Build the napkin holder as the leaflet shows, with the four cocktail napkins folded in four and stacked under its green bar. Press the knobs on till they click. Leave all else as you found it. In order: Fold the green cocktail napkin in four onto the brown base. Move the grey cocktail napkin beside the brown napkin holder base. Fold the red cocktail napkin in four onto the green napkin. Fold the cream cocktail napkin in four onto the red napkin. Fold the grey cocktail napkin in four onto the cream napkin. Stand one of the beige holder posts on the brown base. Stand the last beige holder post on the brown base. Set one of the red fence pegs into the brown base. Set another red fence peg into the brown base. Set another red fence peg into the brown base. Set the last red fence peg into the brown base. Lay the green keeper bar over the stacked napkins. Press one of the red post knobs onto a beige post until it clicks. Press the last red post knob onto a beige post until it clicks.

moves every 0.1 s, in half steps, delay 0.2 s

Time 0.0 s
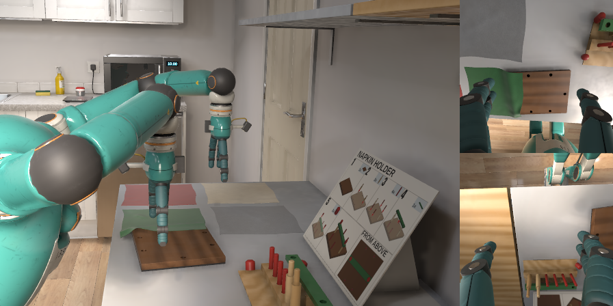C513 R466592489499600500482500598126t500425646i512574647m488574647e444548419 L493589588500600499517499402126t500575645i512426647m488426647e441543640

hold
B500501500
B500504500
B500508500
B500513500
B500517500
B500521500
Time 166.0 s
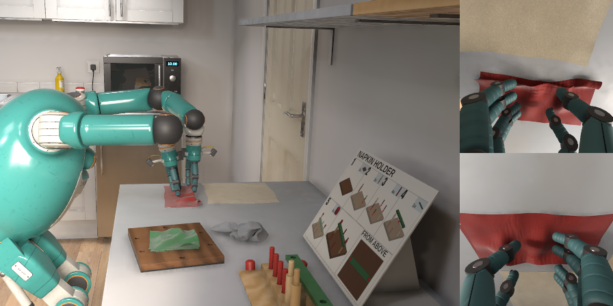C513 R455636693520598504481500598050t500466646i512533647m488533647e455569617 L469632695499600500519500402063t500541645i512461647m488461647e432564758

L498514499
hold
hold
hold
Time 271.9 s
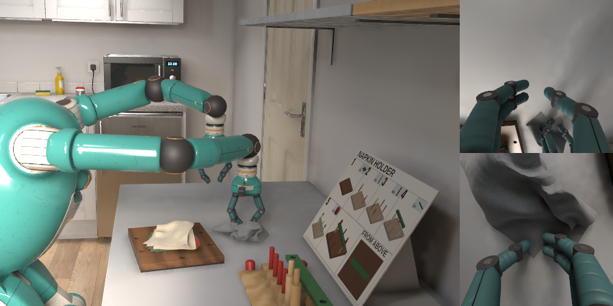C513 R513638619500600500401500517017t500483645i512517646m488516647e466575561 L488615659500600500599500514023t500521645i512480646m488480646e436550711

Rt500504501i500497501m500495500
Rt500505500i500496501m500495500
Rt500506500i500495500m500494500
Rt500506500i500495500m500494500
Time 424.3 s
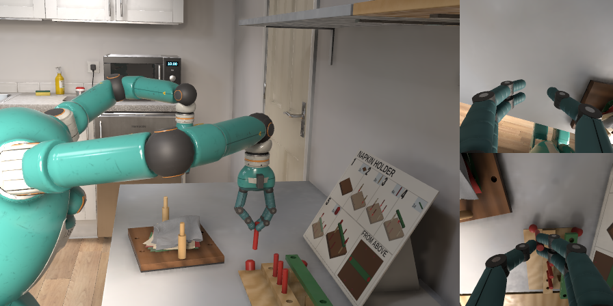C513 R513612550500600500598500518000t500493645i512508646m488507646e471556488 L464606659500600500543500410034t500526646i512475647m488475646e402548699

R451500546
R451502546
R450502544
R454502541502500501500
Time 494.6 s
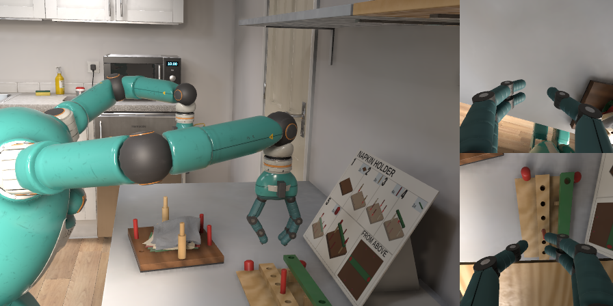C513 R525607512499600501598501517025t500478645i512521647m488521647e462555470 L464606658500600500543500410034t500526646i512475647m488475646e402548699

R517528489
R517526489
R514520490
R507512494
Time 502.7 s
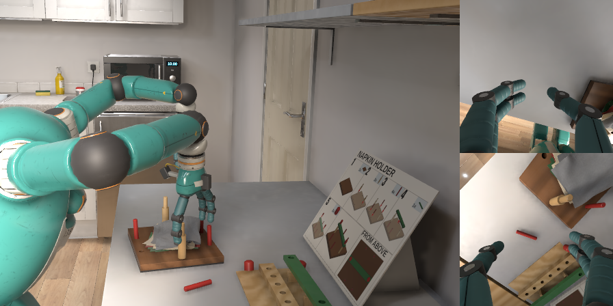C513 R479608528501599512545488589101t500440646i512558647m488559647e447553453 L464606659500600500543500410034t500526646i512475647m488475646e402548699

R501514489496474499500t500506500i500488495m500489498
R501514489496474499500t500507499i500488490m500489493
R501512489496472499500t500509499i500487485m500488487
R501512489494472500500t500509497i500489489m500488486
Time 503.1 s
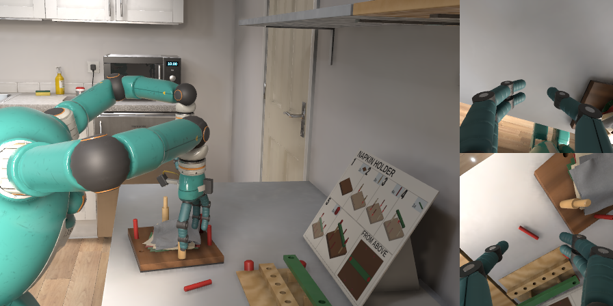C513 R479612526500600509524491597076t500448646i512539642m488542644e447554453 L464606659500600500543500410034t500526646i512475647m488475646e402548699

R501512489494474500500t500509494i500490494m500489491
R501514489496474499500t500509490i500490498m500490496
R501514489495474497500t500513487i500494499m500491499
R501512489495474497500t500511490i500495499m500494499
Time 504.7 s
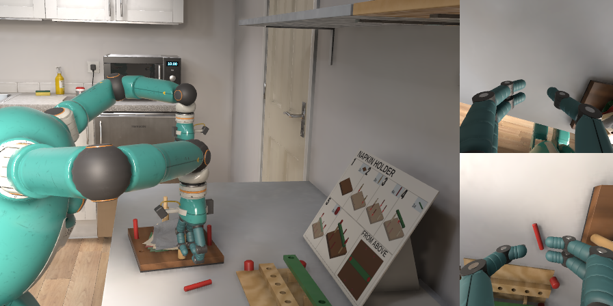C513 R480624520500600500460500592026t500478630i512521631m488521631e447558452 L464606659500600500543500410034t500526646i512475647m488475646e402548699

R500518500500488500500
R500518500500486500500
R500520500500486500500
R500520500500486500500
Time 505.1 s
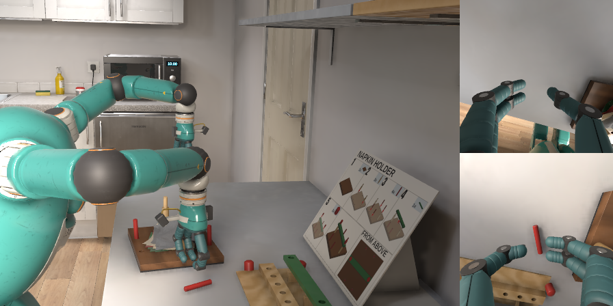C513 R480629519500600500450500587026t500478630i512521631m488521631e448559452 L464606659500600500543500410034t500526646i512475647m488475646e402548699

R500518500500486500500
R500514500500488500500
R500508500
hold
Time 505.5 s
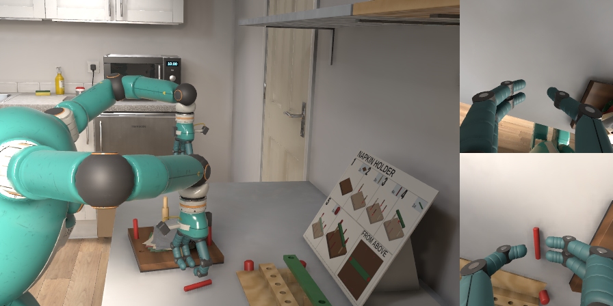C513 R480632519500600500442500582026t500478630i512521631m488521631e448561452 L464606659500600500543500410034t500526646i512475647m488475646e402548699

hold
R498508501
R498516501
R498518501
R498518501500502500500
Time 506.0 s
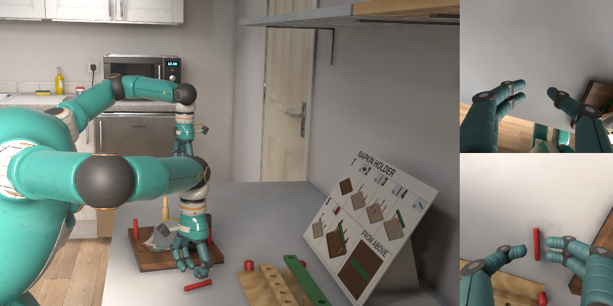C513 R479634520500600500441500581026t500478630i512521631m488521631e449562453 L464606659500600500543500410034t500526646i512475647m488475646e402548699

R498518501
R498518501
R500516500
R500514500
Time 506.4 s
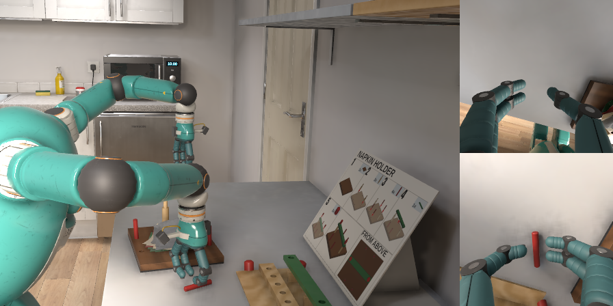C513 R479638520500600500442500582026t500478630i512521631m488521631e449563453 L464606659500600500543500410034t500526646i512475647m488475646e402548699

R500512500
R500512500
R500510500
R500506500
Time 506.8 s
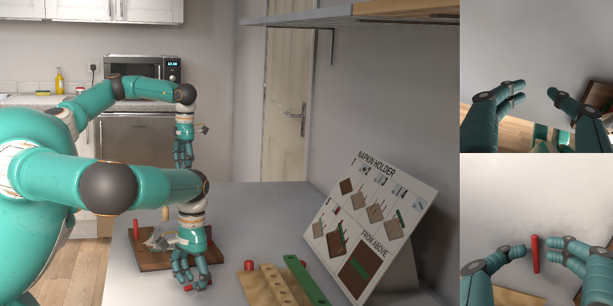C513 R479640520500600500442500581026t500478630i512521631m488521631e450564453 L464606659500600500543500410034t500526646i512475647m488475646e402548699

R500504500
R500504500
hold
hold
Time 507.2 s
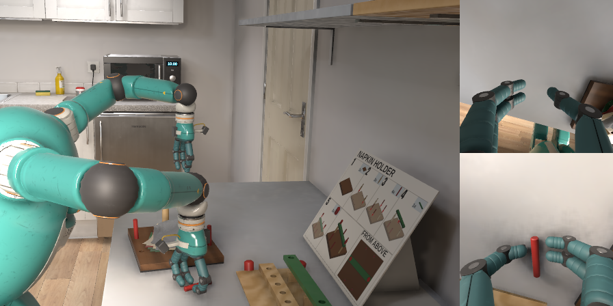C513 R479642520500600500442500581026t500478630i512521631m488521631e450565453 L464606659500600500543500410034t500526646i512475647m488475646e402548699

hold
R500502500
R500504500
hold
hold
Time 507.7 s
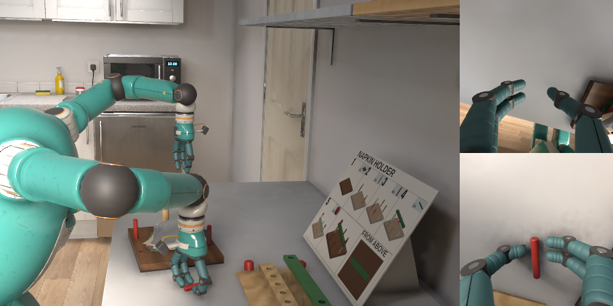C513 R479643520500600500442500581026t500478630i512521631m488521631e450565453 L464606659500600500543500410034t500526646i512475647m488475646e402548699

Rt500505500i500495500m500495500
hold
Ri500495500m500495500
Rt500503500i500495500m500495500
Rt500503500i500495500m500495500
Rt500503500i500495500m500495500
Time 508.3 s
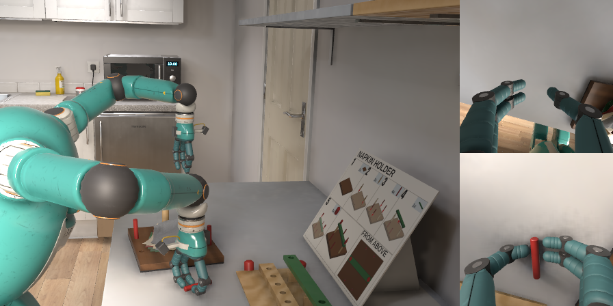C513 R479643520500600500442500581016t500483630i512516631m488516631e450565453 L464606659500600500543500410034t500526646i512475647m488475646e402548699

Rt500503500i500495500m500495500
Rt500499500i500495500m500495500
Rt500500499i500499499m500499499
Rt500503497i500499498m500499498
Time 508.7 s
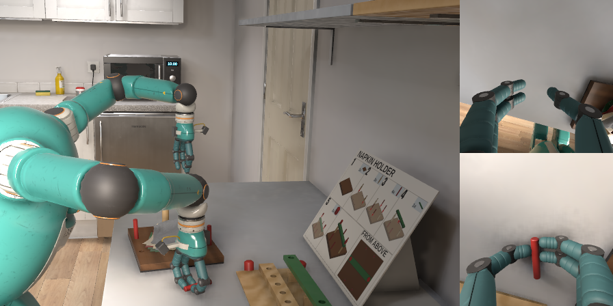C513 R479643520500600500442500581009t500485630i512511631m488511631e450565453 L464606659500600500543500410034t500526646i512475647m488475646e402548699

Rt500504498i500500499
Rt500504498i500498499m500498499
hold
Rt500503499
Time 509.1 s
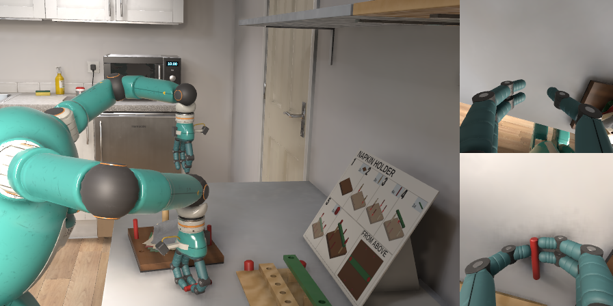C513 R479643520500600500442500581008t500485629i512510630m488510630e450565453 L464606659500600500543500410034t500526646i512475647m488475646e402548699

hold
R500496500
R500490500
R500484500
R500482500
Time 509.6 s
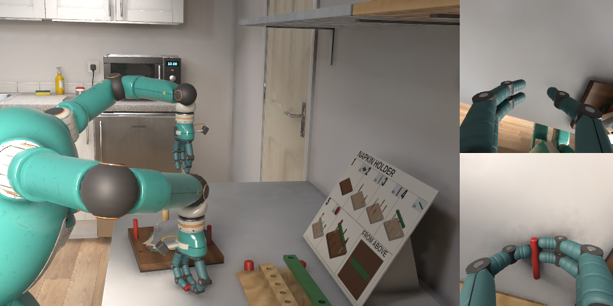C513 R479642520500600500442500581008t500485629i512510630m488510630e450565453 L464606659500600500543500410034t500526646i512475647m488475646e402548699

R500482500
R500482500
R500480500
R500476500
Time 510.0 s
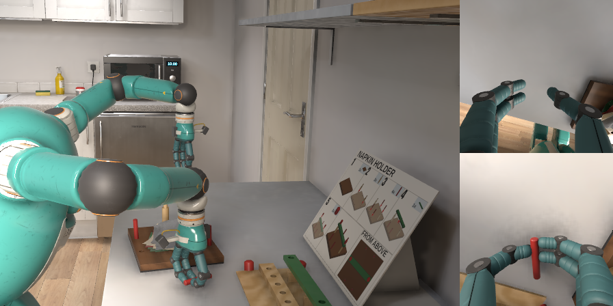C513 R479638520500600500442500581008t500485629i512510630m488510630e449563453 L464606659500600500543500410034t500526646i512475647m488475646e402548699

R500470500
R502466499
R500468500502506506500e496480501
R501472502505514515500e501486504
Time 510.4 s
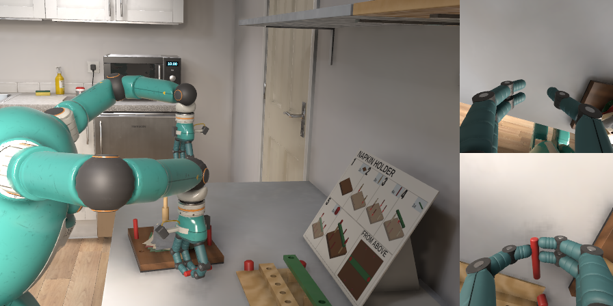C513 R479633520500600500442500581008t500485629i512510630m488510630e448562452 L464606659500600500543500410034t500526646i512475647m488475646e402548699

R501474502507520523500
R499478502507522525500
R499478502509522524500
R497478503509520524500
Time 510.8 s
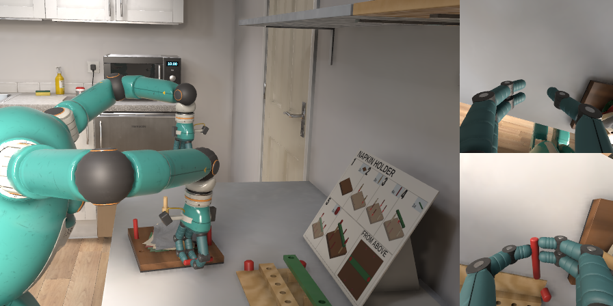C513 R479627520488599505452490587008t500485629i512510630m488510630e448559453 L464606659500600500543500410034t500526646i512475647m488475646e402548699

R497480503507520525500
R495482504507522525500
R495482504507522525500
R495484504509522524500
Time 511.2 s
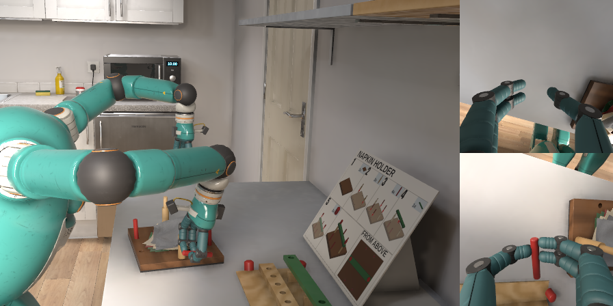C513 R477621521470594516472476593008t500485629i512510630m488510630e449560453 L464606659500600500543500410034t500526646i512475647m488475646e402548699

R493484506510520526500
R492486507508520527500
R492486507507522525500
R490488507509522524500
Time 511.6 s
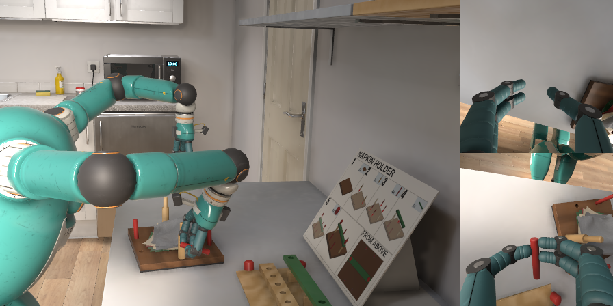C513 R476618523456585527492466594008t500485629i512510630m488510630e449561453 L464606659500600500543500410034t500526646i512475647m488475646e402548699

R490488507509522524500
R490488507507520525500
R488490510507520525500
R486492510509522524500
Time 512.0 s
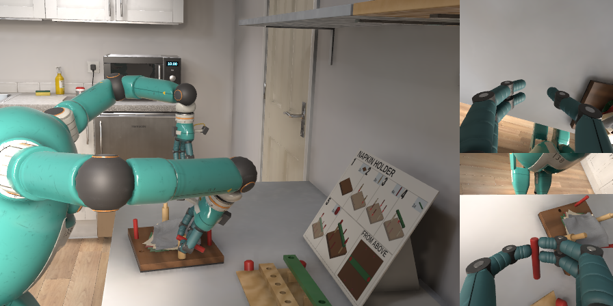C513 R473614525446574540514461591008t500485629i512510630m488510630e448562452 L464606658500600500543500410034t500526646i512475647m488475646e402548699

R486492510509522524500
R484492511507520525500
R484494511507520525500e489496493
R484496511509522524500e486496489
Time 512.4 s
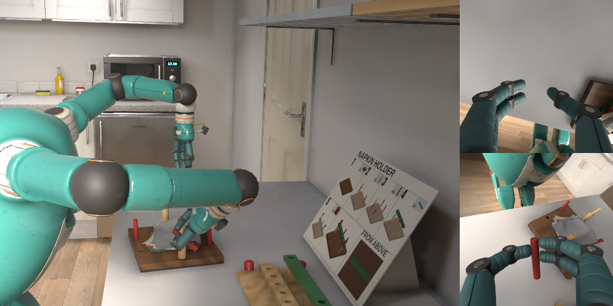C513 R470612527441561553535460584008t500485629i512510630m488510630e447564450 L464606658500600500543500410034t500526646i512475647m488475646e402548699

R483494513509522524500
R481496514507520525500
R483498511507520523500
R484500511508518521500e483514484
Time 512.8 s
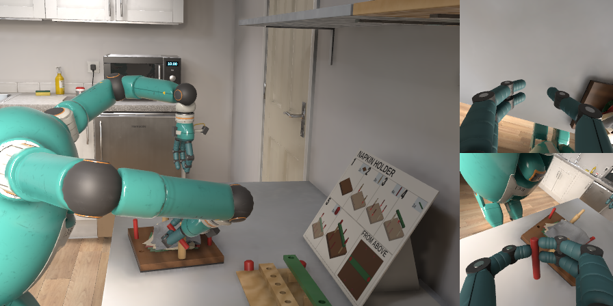C513 R467611530441548565553462576008t500485629i512510630m488510630e444563449 L464606659500600500543500410034t500526646i512475647m488475646e402548699

R484500511507514517500e484534482
R484500511505514517500e480548481 Le500500500
R483500511505514517500e475552478 Le500500500
R481502514508516519500e473556481
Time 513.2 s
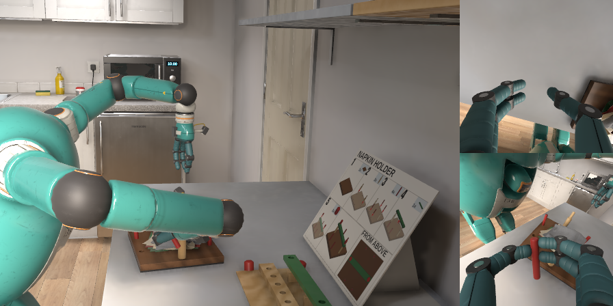C513 R463610533444534575568469566008t500485629i512510630m488510630e440570444 L464606659500600500543500410034t500526646i512475647m488475646e402548699

R480502516508518521500e467558479
R478502517507522525500e460560478
R476502518507522525500e456558480
R474502518509522524500e455552482
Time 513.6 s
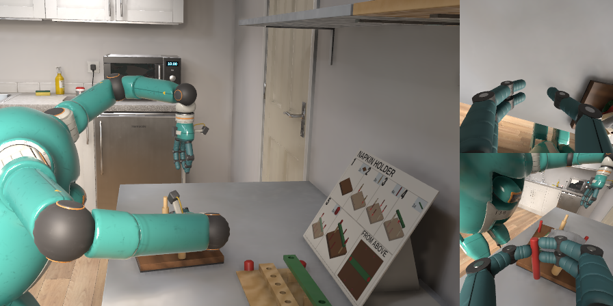C513 R460610536449524583579476556008t500485629i512510630m488510630e435579441 L464606659500600500543500410034t500526646i512475647m488475646e402548699

R473504521509522524500e454550485
R473506521510522526500e455548488
R473506521509520524500e453546489
R473506521509520522500e453540491
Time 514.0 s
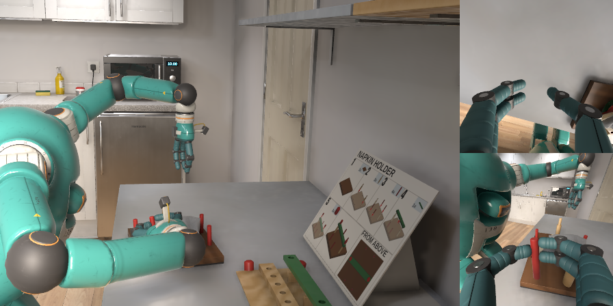C513 R454611541462507592592491539008t500485629i512510630m488510630e423592437 L464606659500600500543500410034t500526646i512475647m488475646e402548699

R481504514505514515500e467526495
Re487510498
hold
hold
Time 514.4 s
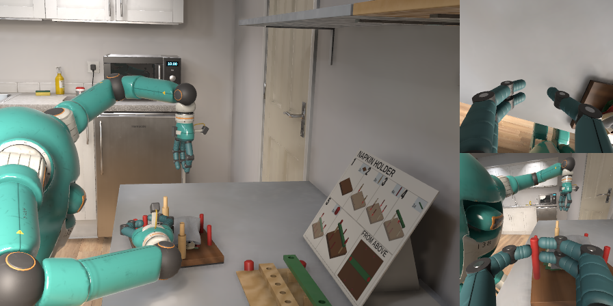C513 R450611544471500596596500529008t500485629i512510630m488510630e416598435 L463606659500600500543500410034t500526646i512475647m488475646e402548699

R500500500
hold
R496502507500502500500
R490506524500506500500e492526507
R486512538500510500500e486544510
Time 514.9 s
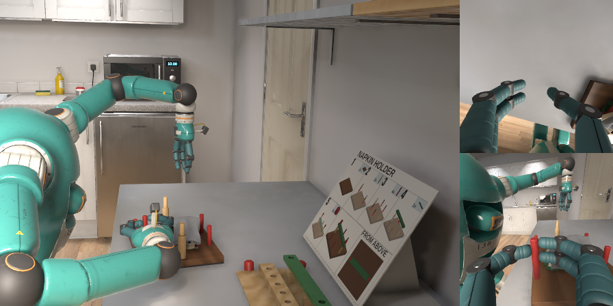C513 R450611544471500596596500529008t500485629i512510630m488510630e416598435 L464606659500600500543500410034t500526646i512475647m488475646e402548699

R485512542500510500500e487548512
R487512539500510500500e487544512
R488510537500512500500e485542513
R489512533500510500500e487538512
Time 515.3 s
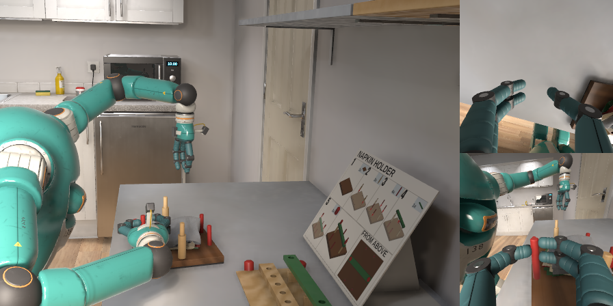C513 R448614551476500597597500524008t500485629i512510630m488510630e414606437 L463606659500600500543500410034t500526646i512475647m488475646e402548699

R491514526e494532514
R493516519e498526513
R496518514e497524511
R497518511e497520511
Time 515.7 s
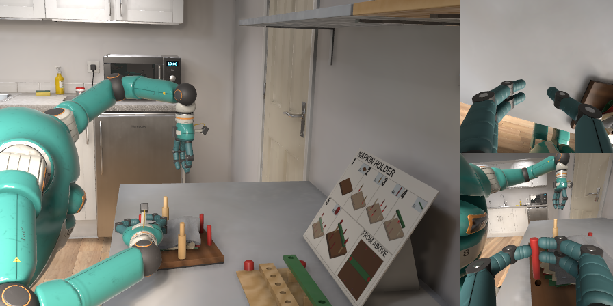C513 R446617558482500598598500518008t500485629i512510630m488510630e411616441 L464606659500600500543500410034t500526646i512475647m488475646e402548699

R495516512
R497514509
hold
hold
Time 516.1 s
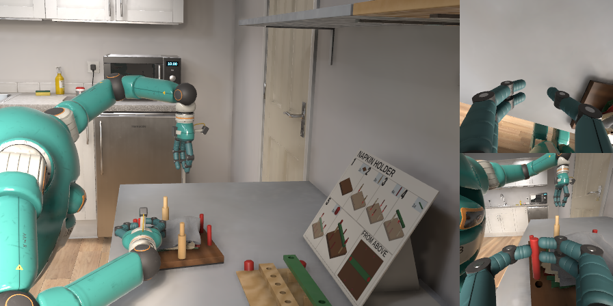C513 R445620561482500598598500518008t500485629i512510630m488510630e411619443 L464606659500600500543500410034t500526646i512475647m488475646e402548699

R500500500
hold
Re507490496
Re519470488
Re529456485
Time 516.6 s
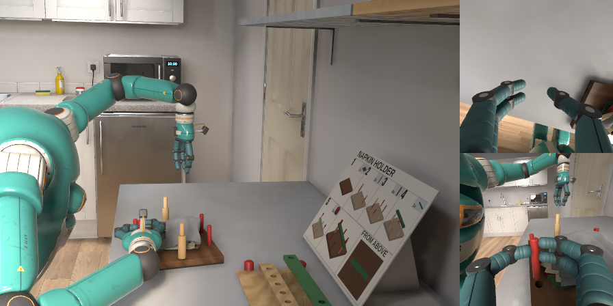C513 R445621561482500598598500518008t500485629i512510630m488510630e412618443 L464606659500600500543500410034t500526646i512475647m488475646e402548699

Re531450485
Re530452489
Re529456491
Re519470494
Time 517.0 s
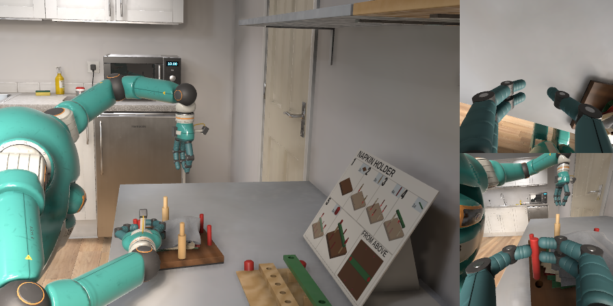C513 R445621562482500598598500518008t500485629i512510630m488510630e416611440 L464606659500600500543500410034t500526646i512475647m488475646e402548699

hold
hold
hold
R502504499
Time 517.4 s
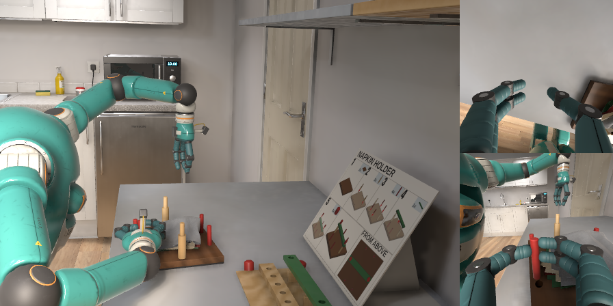C513 R445621561482500598598500518008t500485629i512510630m488510630e421605439 L464606659500600500543500410034t500526646i512475647m488475646e402548699

R504510499
R504512499e490518503
R504512499
hold
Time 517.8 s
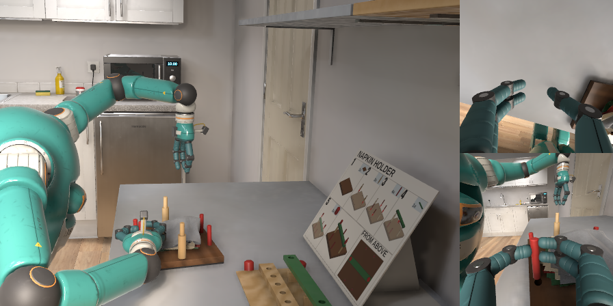C513 R445622561482500598598500518008t500485629i512510630m488510630e420605439 L464606659500600500543500410034t500526646i512475647m488475646e402548699

R500504500
hold
hold
R499502498
R499504498e490514501
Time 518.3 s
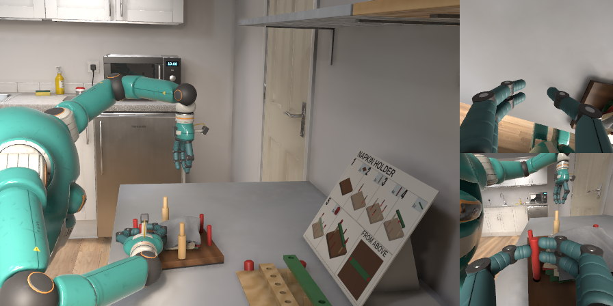C513 R446624561482500598598500518008t500485629i512510630m488510630e419608440 L464606659500600500543500410034t500526646i512475647m488475646e402548699

R500504500e488518503
R500504500e491516505
R500506500e491514505
R500508500e491516505
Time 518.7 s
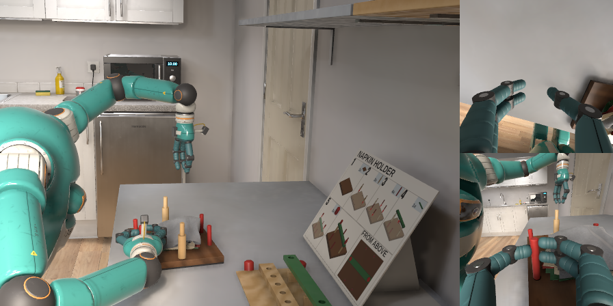C513 R445624561482500598598500518008t500485629i512510630m488510630e417611441 L464606659500600500543500410034t500526646i512475647m488475646e402548699

R500506500e493514504
R500506500e492512502
Rt500502500i500498499m500497499e493512504
R500502500
